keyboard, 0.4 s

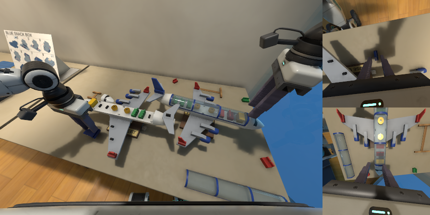R 312 274 235, 0 100 0, 49 0 87, 45. L -312 415 244, 0 100 -1, -96 0 28, 33. Base. Head 0 49. Camera 475, 0 75 66, 100 0 0

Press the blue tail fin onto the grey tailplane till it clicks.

L> f35
